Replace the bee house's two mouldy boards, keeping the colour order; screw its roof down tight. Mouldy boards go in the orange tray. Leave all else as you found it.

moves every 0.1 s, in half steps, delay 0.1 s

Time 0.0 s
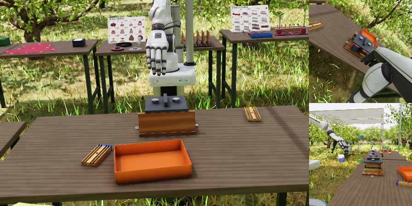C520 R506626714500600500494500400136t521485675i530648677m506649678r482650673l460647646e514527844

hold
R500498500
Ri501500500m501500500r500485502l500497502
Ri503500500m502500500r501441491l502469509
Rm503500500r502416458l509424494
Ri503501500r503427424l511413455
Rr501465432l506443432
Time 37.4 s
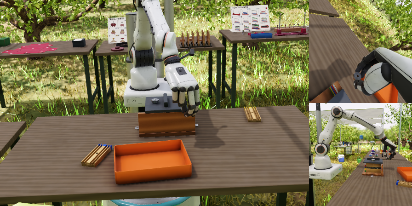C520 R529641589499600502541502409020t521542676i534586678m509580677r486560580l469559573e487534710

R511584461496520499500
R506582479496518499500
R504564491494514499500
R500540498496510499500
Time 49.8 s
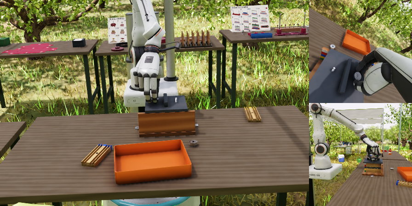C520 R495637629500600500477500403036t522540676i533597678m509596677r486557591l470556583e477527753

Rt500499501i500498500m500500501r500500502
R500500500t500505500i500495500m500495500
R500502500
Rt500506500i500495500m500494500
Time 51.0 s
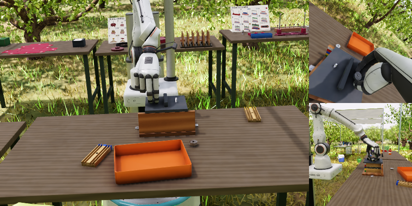C520 R495637629499600500494500400025t522541677i534589678m509586678r486557594l470556585e477527754

R500500502500470498500t501514496i499492498m499494497
R500498502500470500500r500500496l501501496
R500498502500470500500i499491497m500494497r500500496l501501496
R500498502500476498500m500494498r500500496
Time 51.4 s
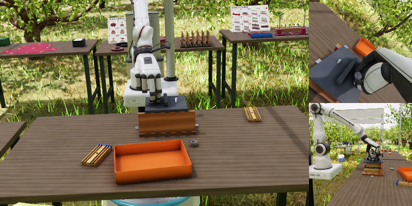C520 R495637629499600500517500401021t521545676i534589678m508585677r486557589l470556580e478527753

R500494502500488498500r500501496l501501497
R500486502r500501496l500501497
R499478504
R499474504t501511497i498492498m500495498r500501496l500501497
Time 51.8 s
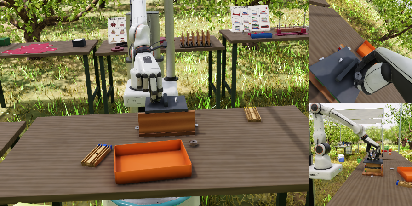C520 R495636629500600500525500403021t521544676i534588678m509584678r486557584l470558576e478527753

R500476502t502512497i498491498l500501497
R500484502r499501497
Rt501508498i499493498m500497499r499502498l500501498
hold
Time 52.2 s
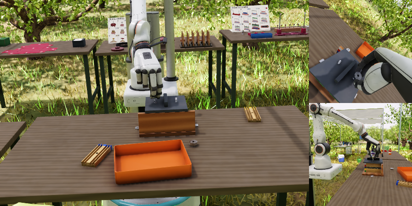C520 R495632629500600500525500403021t522544676i534588678m509584677r486558581l469559573e478527755

Rt501510498r500502499
Rt501512497i499492497m500496498r500502499
R496494497t501513497m500495498
R489486492
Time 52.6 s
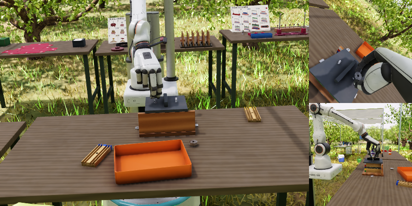C520 R495632629500600500525500403021t521544676i534588678m509584677r486561579l469559572e478527755

R476484477i498492498
R455494455
R436508438
R428520428
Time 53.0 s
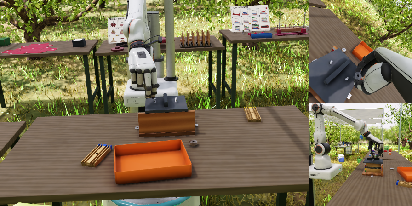C520 R488630622500600500525500403021t521544676i534588678m509584677r486561579l469559572e479527750

R428532428
R429546430
R434558435
R440568440
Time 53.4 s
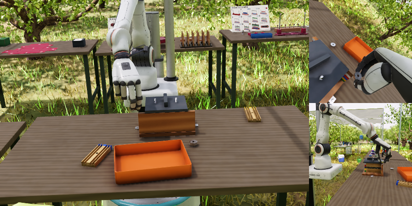C520 R472638606501600501525501403021t521544676i534588678m509584677r486561579l469559572e476528730

R448580450
R464588465
R478582478
R490558490
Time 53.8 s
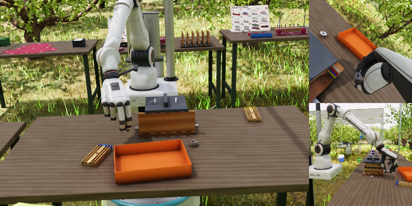C520 R462656596501600502525501403021t521544676i534588678m509584677r486561579l469559572e470534711

R496540499
R500530502
R502524502t501511498i499492498m500497499
R502514502t501509498i499493498m500498499
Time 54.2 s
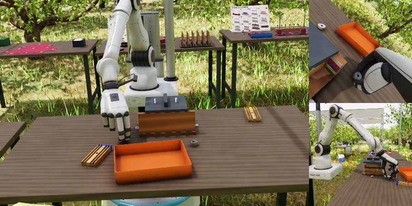C520 R461666594500600501525500403021t521544676i534588678m509584677r486561579l469559572e468537704

R500508502t501505499i499496499m500499500
Rt500501500i499500500m500499500
R500500502t500499500i500501500m500501500
Rt500499500i500502500
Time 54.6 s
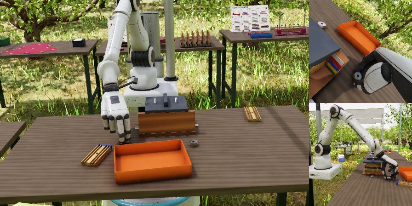C520 R461667594500600500525500403023t521543677i534589679m509585678r486561579l469559572e468538703

Rt500498499m500502499
Rt500497500i500503500m500503500
Rt500491500i500508500m500512500r500499502l500499502
Rt500490500i500514499m500515500r500497509l501497508
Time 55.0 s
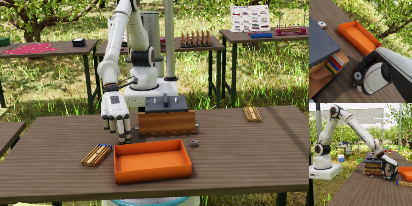C520 R461668594500600500525500403027t521541676i534591678m509587677r486561579l469559572e468538703

Rt500491500i500513499m500512500r500499507l500498506
R502498502i500506499m500505500r500499504l502496506
Rt500499500i500499500r500497505l501498504
Rt500501500r500497505l501498504
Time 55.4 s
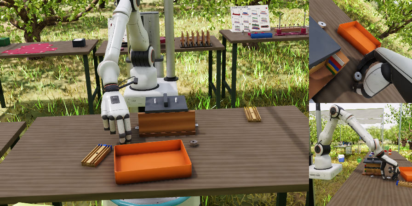C520 R461668595500600500525500403051t521531677i534604677m509601678r486559587l470555579e468538703

Rr500499506
Rr500500503l500500502
Rr500501502l500501502
R499486504
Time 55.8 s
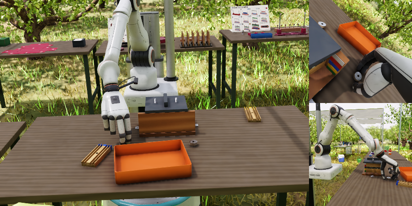C520 R461668595500600500525500403049t521532676i534602678m509601678r486556593l470554583e468538703

R499474504
R500472502
R500478502500502500500
R502476502500510500500
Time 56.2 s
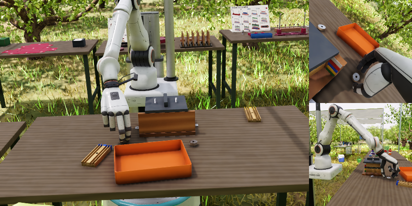C520 R461663595500600500525500403048t521532676i534602678m509601678r486557594l469555584e468537705

R502472502500518500500
R503466505500522500500
R507460507500524500500
R507458507500526500500t500504500i500497500m500496500
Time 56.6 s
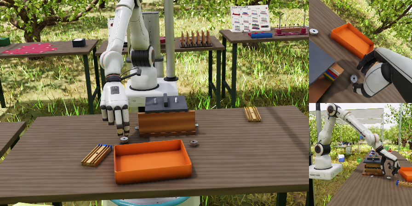C520 R462657595500600500511500401048t521532676i534602678m509601678r486557594l469555584e470534710

R509462508500526500500t500510500i500491500m500491500
R511466508502526500500t500501500i500501500m500500501
R512466510502524502500t500505499i500498500m500498499r500500498l501501499
R514464513500524502500t500501500i500498500m500497500r499500500l501500500
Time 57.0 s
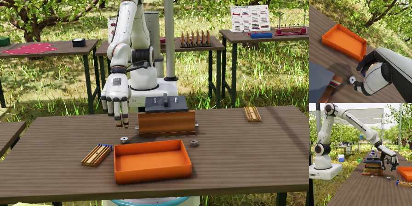C520 R464650596501600500493500400036t521538677i534596678m509595678r486557594l469555584e474531717

R516464515500526500500t500503500i500496500r500500501
R520466516502530500500t500502501i500496501r500500501
R525464521502534500500t500503500i500496500m500498500
R530462524500536500500t500501500i499500500
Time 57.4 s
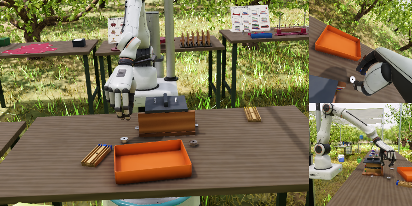C520 R468641600500600500470500405032t521540677i534594678m509592678r486557594l470555584e477529724

R532464526500536500500t500507498i499497499m500496499r500500498l500501498
R535466529502536500500t500502500i500499500m500499500r499500500l500501500
R537472529502536500500t500506499i500495499m500498499r500500498l500500498
R539474529502538500500t501509498i500494499m500496499r500500496l501500496
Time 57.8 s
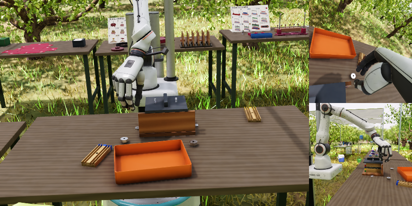C520 R475634605500600499445499417025t522544676i533591678m509590677r486557593l470556584e480528730

R539478531504538501500t500497501i500500501m500502501r500500501l500499501
R541482534504536501500l500500502
R541484534502536498500r500500503
R543486534502536498500i500501500m500501500r500500501
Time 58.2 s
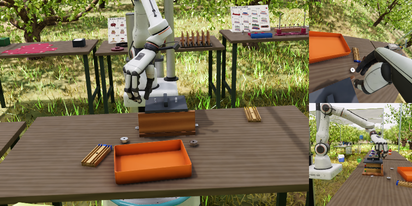C520 R484629612499600498423498436026t522543677i533590678m509591678r486557593l469555584e482528732

R543490534504536499500
R543492534504536499500
R545494535504538499500
R545496535504538499500
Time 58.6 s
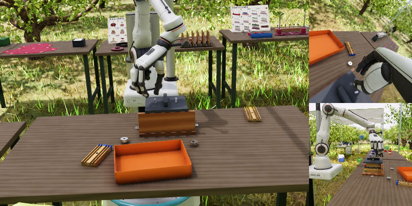C520 R493626619499600498409499460028t521542677i533591678m509591678r486557594l469556584e485528729

R545500535505536497500
R542502536505536497500
R541504534504534499500
R533508528504528499500
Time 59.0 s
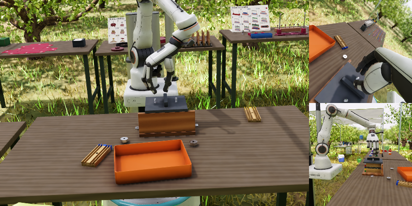C520 R502625626499600499401499487028t521542677i533591678m509591678r486557594l469556584e489530724

R521510520502518498500
R510508512502510498500
hold
hold
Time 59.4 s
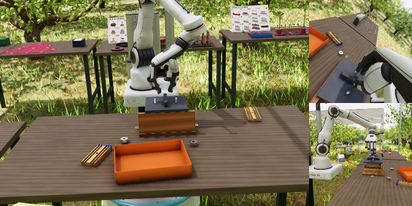C520 R507627629499600499400499499028t521542677i533591678m509591678r486557594l469556584e492531721

R498500502502500498500
hold
hold
hold
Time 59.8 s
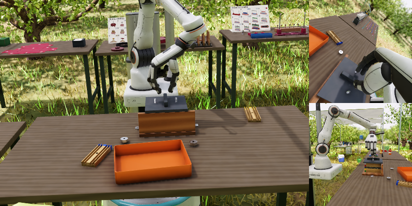C520 R507627629499600500400499499028t521542677i533591678m509591678r486557594l469556584e492531720

R501512504t500501500i500499500m500499500
R505526505
R505536505
R501536504t500501500
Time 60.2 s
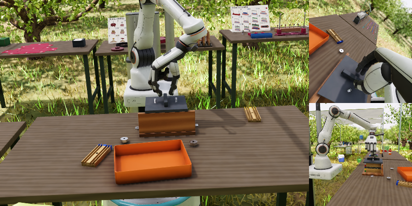C520 R508631629499600500400499499027t521542677i533590678m509590678r486557594l469556584e493531720

R498530502
R498520502t500504500i500497500m500497500
R498508502t500506500i500494500m500495500
R500502502m500495500
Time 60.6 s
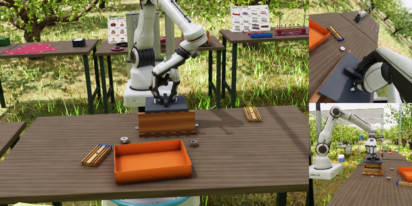C520 R508637629499600500400499499023t522545677i533588678m509589678r486557594l469556584e494532718

Rt500506500i500494500m500495500
Rt500505500i500499500m500495500
Rt500505500m500500499
Rt500505498i500495498m500497498
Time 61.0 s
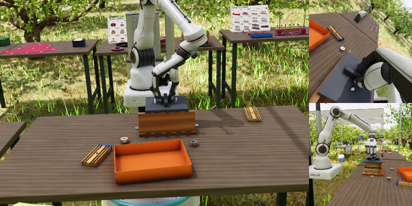C520 R508637629499600500400499499013t522550677i534585679m509585679r486557594l469556584e494532717

Rt501515495i499489497m499492497r500501497l501500497
Rt502524491i498484495m499487495r500500496l501501496
R498496502t502526490i497484495m499486494r500500496
R498488502t503527490r500500496l501501496
R500476502i497485494r500500496
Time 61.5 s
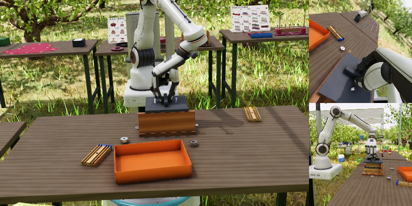C520 R508637629499600500400499499010t522552677i534583678m509584678r486557590l470556581e494532718

R500464502r500501496l501501497
R500458502r500501496l500501497
R498462502
R498470502i497485495r500501496l500501497
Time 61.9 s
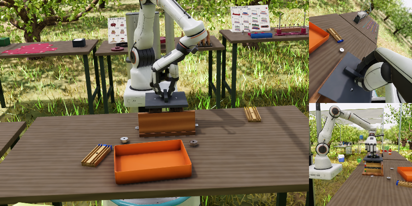C520 R508631630500600500400500499010t522552677i534583678m509583678r486558585l470558577e493531719

R498482502
Rr499501497l500501497
R498496502
Rr499502498
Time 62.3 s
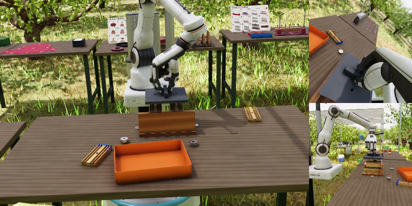C520 R508627629500600500400500499010t522552677i534583678m509583678r486558581l469559574e492531720

hold
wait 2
R496498501
hold
hold
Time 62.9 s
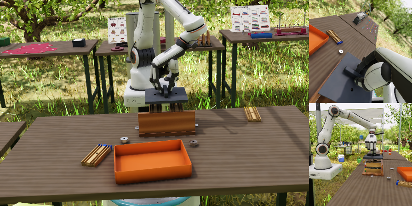C520 R508627629500600500400500499010t522552677i534583678m509583678r486560580l469559572e492531720

hold
R491486503
R481476503
R457474500
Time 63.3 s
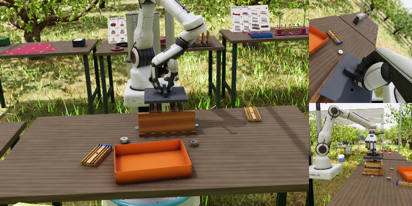C520 R506626629500600500400500499010t522552677i534583678m509583678r486560580l469559572e492531721

R431482500
R411492500
R398502502
R394510501
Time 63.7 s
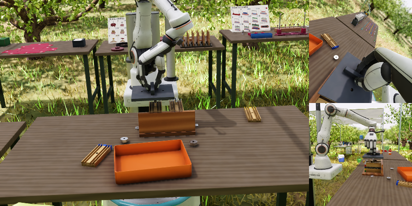C520 R491624629500600501400500499010t522552677i534583678m509583678r486560580l469559572e487529725

R392514501498502502500
R394518499
R398520500
R398524500
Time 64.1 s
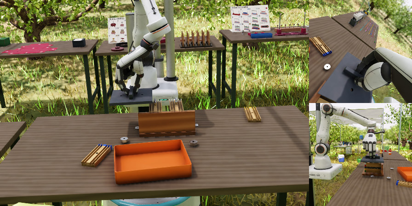C520 R468628629501600500400501500010t522552677i534583678m509583678r486560580l469559572e482528729

R398526500
R398528502
R398530502
R400532500
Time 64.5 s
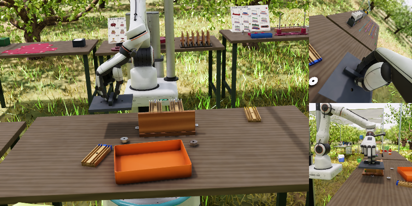C520 R445634629501600500400501500010t522552677i534583678m509583678r486560580l469559572e479528729

R401534498499502504500
R401538498
R405540499
R406544501
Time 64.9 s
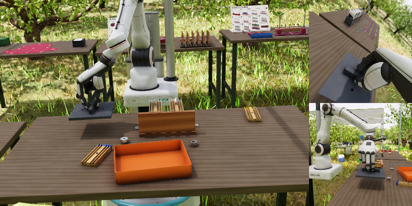C520 R424643628501600501400501500010t522552677i534583678m509583678r486560580l469559572e475529724

R409548500
R419552500
R435552500
R462540499
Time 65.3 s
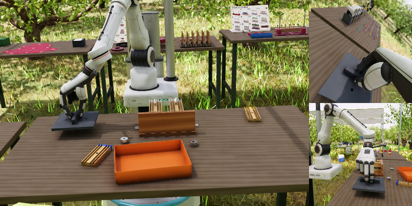C520 R405654628501600501400501500010t522552677i534583678m509583678r486560580l469559572e468532715

R484528499
R496524501
R500524502
R502518500
